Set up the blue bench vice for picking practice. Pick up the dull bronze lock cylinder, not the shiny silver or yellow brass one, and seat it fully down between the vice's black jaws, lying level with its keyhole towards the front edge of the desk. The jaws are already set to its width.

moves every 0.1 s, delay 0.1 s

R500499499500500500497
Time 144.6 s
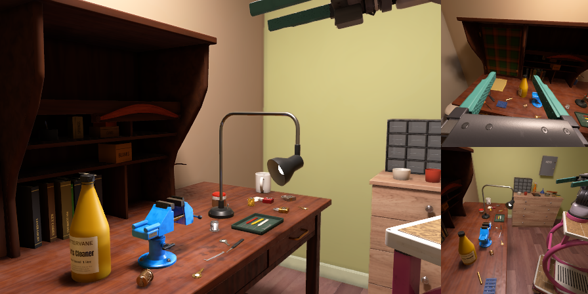C506 R520464394410515540541504591080e644389392

R499502501
R497506503500500499494
R493512508499499497500
R489518513498499496490
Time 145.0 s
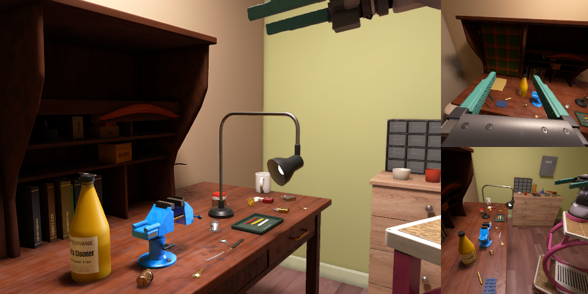C506 R519466395410516540541504591074e643389392

R484526518498499494500
R480534522497499492497
R478538526497498492500
R478540527497498492497
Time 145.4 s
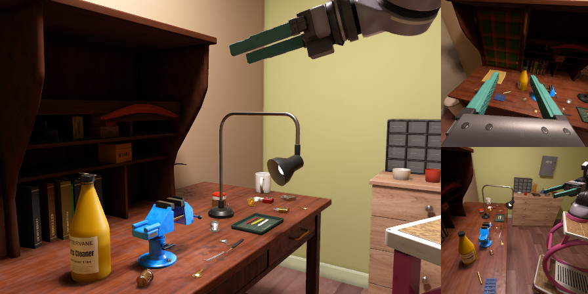C506 R511479404411526537540504592067e633389391

R478541527496498491500
R478541526496498491497
R482535522498498492500e463510511
R487526515499499494500e474508520
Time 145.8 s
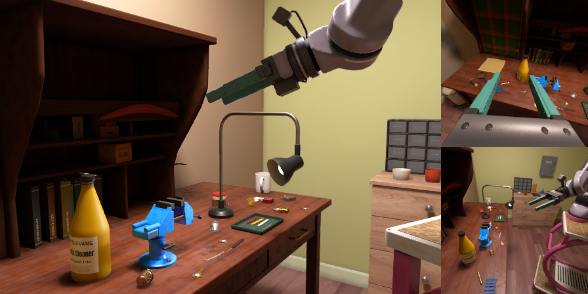C506 R501497416414540533537503593061e614393392

R491518511499499496500e482507527
R492516510498499497500e486507529
R491516509498499497497e486508528
R488524514498499495500e480513535
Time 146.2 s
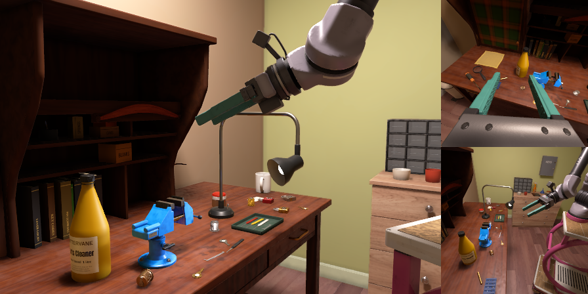C506 R496506421417546531536503593058e604396402

R483535521498498493500e473520543
R480541524497498491500e469525543
R479543523497498491500
R480544523497498491500
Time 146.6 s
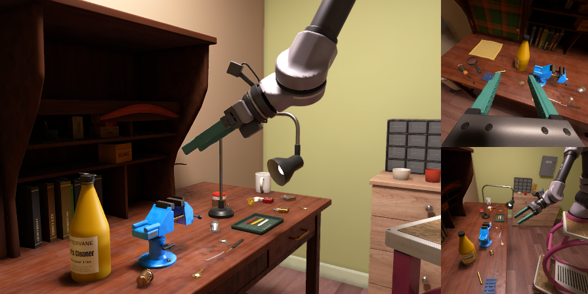C506 R488522430422556528535502594058e593404419

R480545523497498491500e473532538
R481544521497498491500e477536542
R482544521497498491500
R482545519498498491500
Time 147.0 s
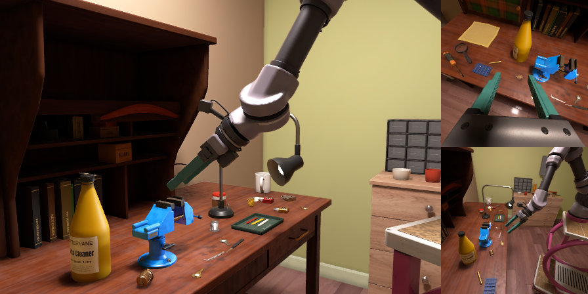C506 R479542440430567523532501595058e581418435

R482546518498498491500e474536518
R483547517497498492500e474537515
R485548516497498492500e471535503
R486547512498498491500e469534493
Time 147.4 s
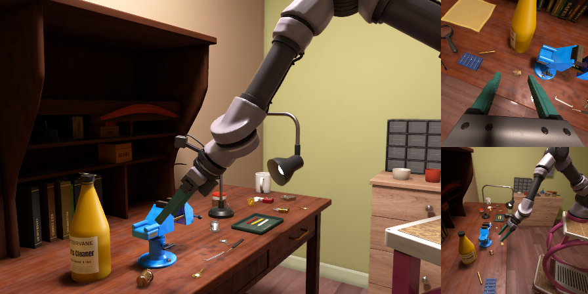C506 R471564448439577518529501596058e569434442

R487547511498498491500e468534486
R489541508498498493500e470531482
R492533505499498494500e475526482
R495523504499499496500e482520485
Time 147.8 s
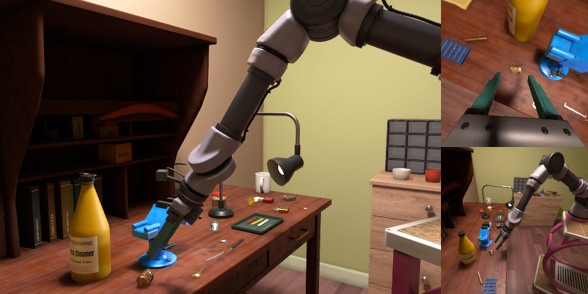C506 R466584453448585514526500597058e555449436

R497515502499500497500e488513489
R499507501e494507494
R500501499e498502498
hold
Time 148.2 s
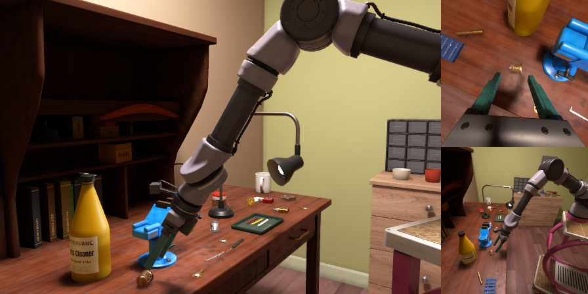C506 R464590454452587512526500597058e550455431

hold
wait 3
R502498500
hold
hold
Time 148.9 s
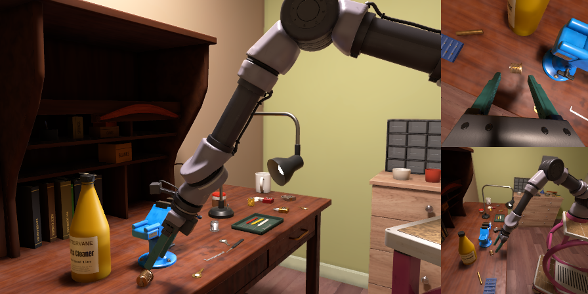C506 R464590454452587513526500597058e550455432

hold
R498501500
R496506501
R493513502501499500500
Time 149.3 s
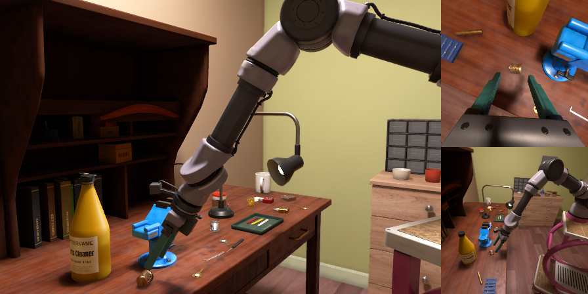C506 R464590454452587513526500597058e549456431

R490518504
R488519504
R490518503
R492514502
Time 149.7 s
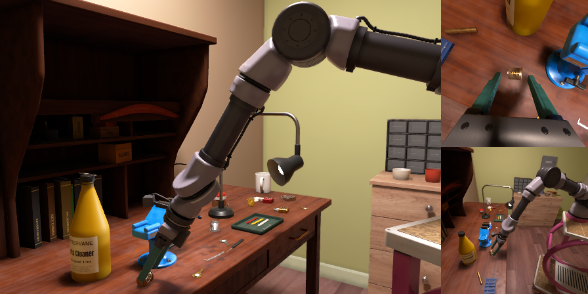C506 R459599456452587513525499597058e546464430

R494510501
R496505501
R498503500
hold
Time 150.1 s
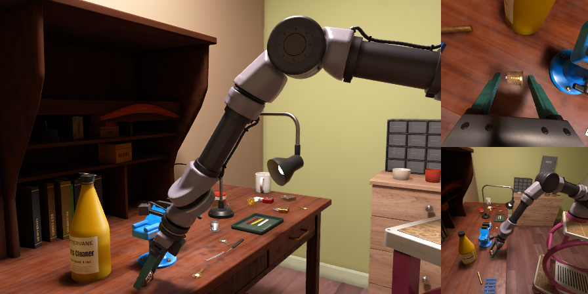C506 R457603456452587513525499597058e543470429

hold
R501498500500500500460
R501499500500500500460
R500498500500500500460
hold
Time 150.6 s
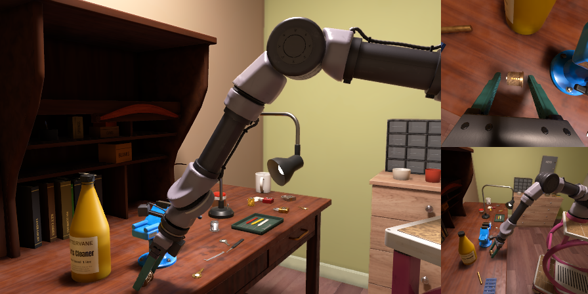C506 R456604456452587513525499597053e543471429

R501498499500500501463
hold
hold
hold
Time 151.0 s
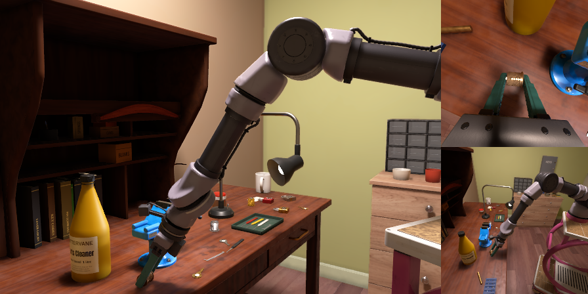C506 R456603456451586513525500597034e543471430

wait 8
R500499499
hold
hold
hold
R500494500500501500500
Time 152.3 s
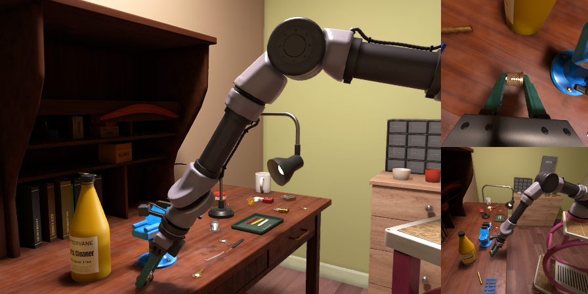C506 R456603456451586513525500597034e543471430

R500489500500504500500
R501482501500508499500e495487474
R503478502500512499500e492486461
R503475504500515499500e490489449
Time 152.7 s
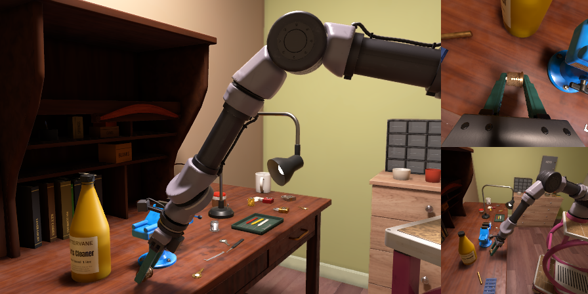C506 R456600456453587515531500595034e542468424

R502475505500517499500
R502475506500518499500
R502476506500518499500
R503477507500518499500
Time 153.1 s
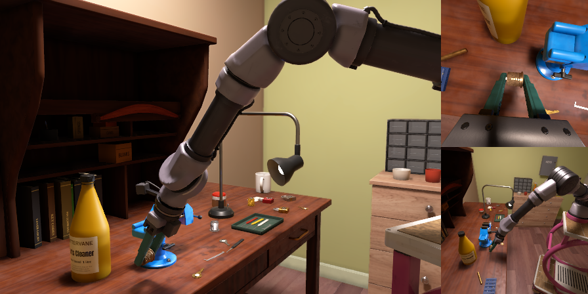C506 R457590459459588526553500585034e539465401

R504477509500518500500
R504478510500519500500
R504479511500519499500
R505479511500518499500
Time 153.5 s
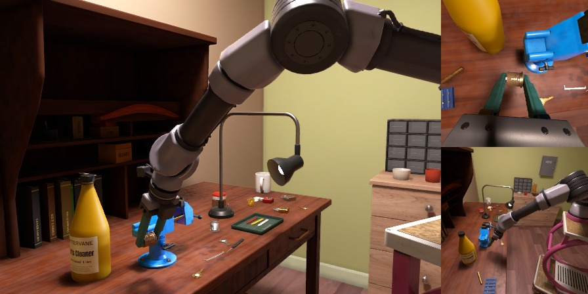C506 R458580463468588535574500567034e537470385

R506479512500518500500
R506481513499518500500
R505481513499518500500
R506482515499518500500
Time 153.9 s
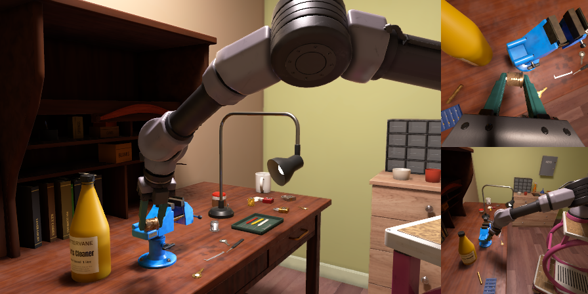C506 R460572468480589541589500545034e536474381

R506483515499518500500
R506483516499518500500
R506483516499518500500
R507485517499518500500
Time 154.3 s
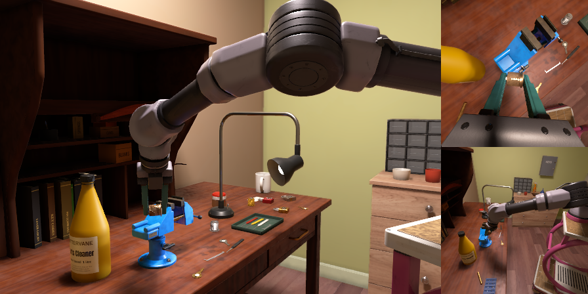C506 R461565475492590544598500519034e535478384

R507485517499518500500
R507486518499518500500
R506487518499518500500
R507489518499518500500
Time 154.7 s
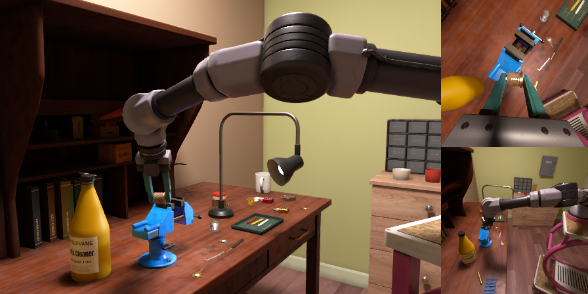C506 R464559483504590543600500492034e535480395

R507490519499518500500
R507492520499518501500
R507494520499517501500
R507495518499515501500
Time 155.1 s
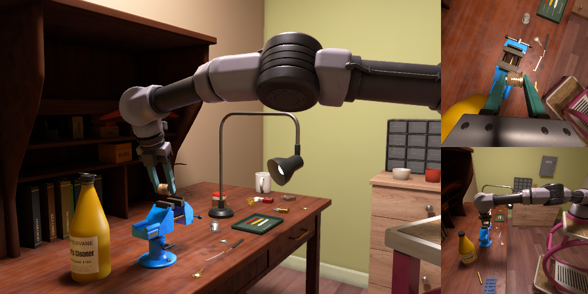C506 R466556491515591539594500465034e535484411

R506496515499514501500
R505498511500510500500
R504499507500506500500
R502498502
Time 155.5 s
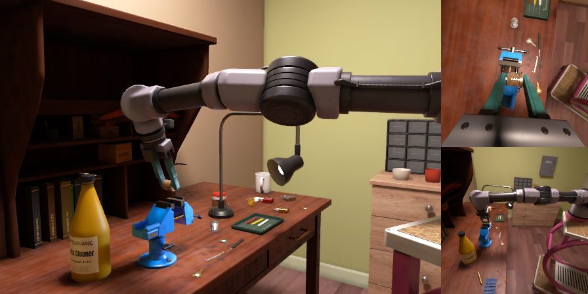C506 R469555498522591534585500447034e540492429

hold
hold
hold
R502501500
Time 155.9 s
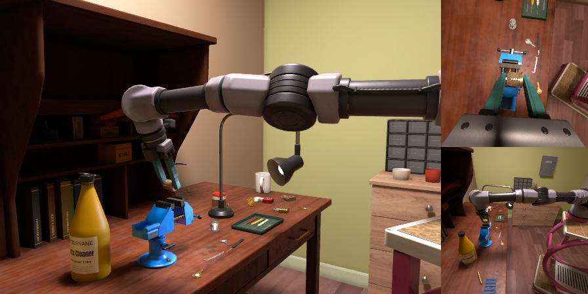C506 R469555499523591534583500445034e541494433

R503505501
R504511502500501500500
R505515503
R506515503
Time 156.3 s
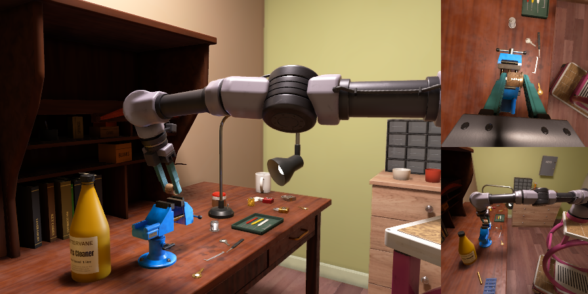C506 R470559500523591533583500444034e541495432

R503512501
R502509501
R501507501
R500506499
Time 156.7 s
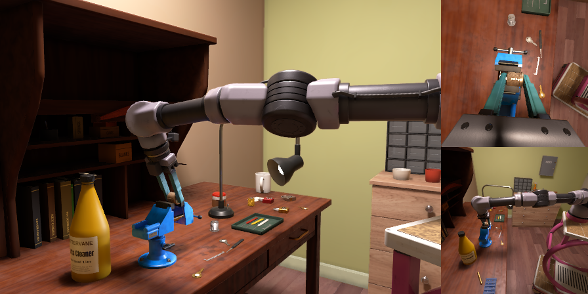C506 R471565501523591533583500444034e540497431

R501506499
R500506499
R500507499
R500508499
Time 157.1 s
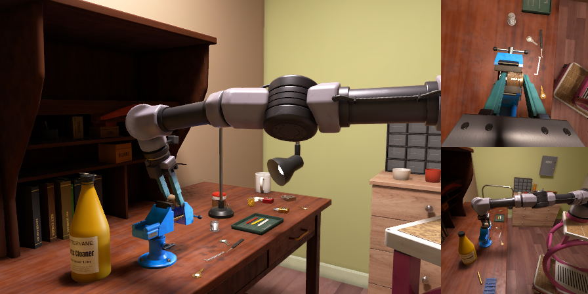C506 R471567501523591534583500444034e541500433

R499506499
hold
hold
R499507499
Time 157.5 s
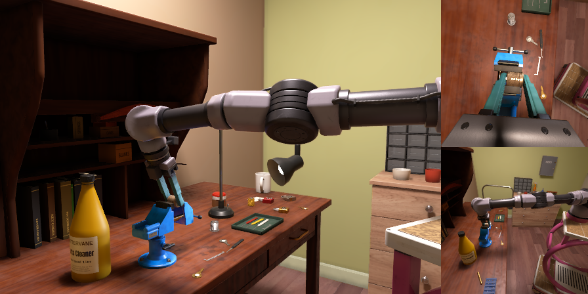C506 R471567501524591534583500444034e542501435

hold
hold
R500503499500500500500
R500500499500500500520
R500499499
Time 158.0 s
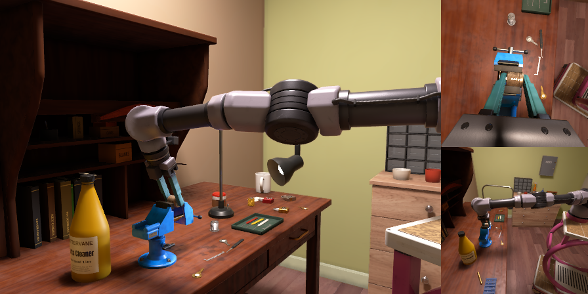C506 R471567501524591534583500444034e542501435

hold
hold
R501498499
R500494498
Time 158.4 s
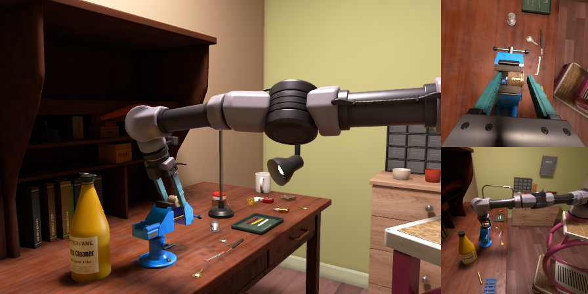C506 R471567501524591534583500444054e542501435

R499488496500500500503
R498480493
R497472491500500500509
R501468488
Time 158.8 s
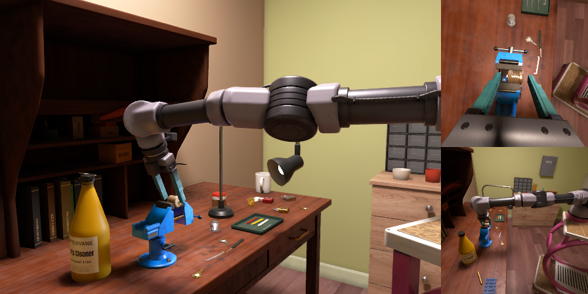C506 R470563500524591534583499444057e541499434

R507467486500500500504
R512463482
R518462481
R516467482
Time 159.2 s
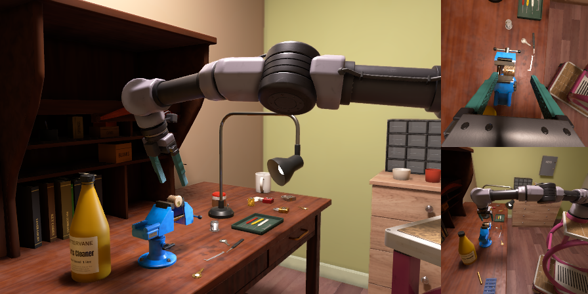C506 R472549494524591534583499444070e537483418

R512477488
R508488494
hold
hold
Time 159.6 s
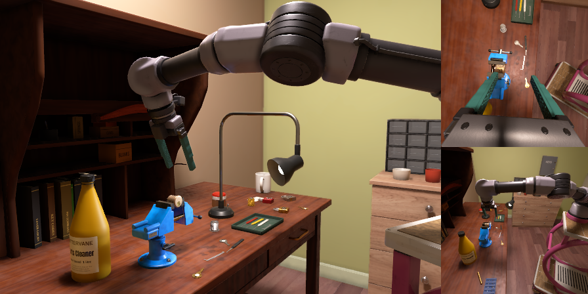C506 R477539489523591534583500444070e537472406

hold
hold
R501498499
hold
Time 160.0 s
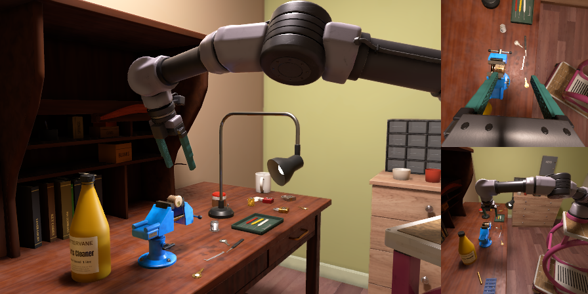C506 R477539489524591534583499444070e537472406

hold
hold
hold
hold
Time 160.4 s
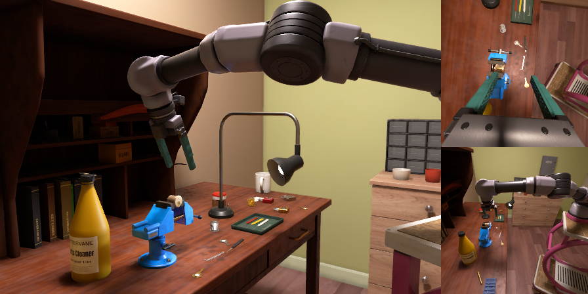C506 R477539489524591534583499444070e537472406

done
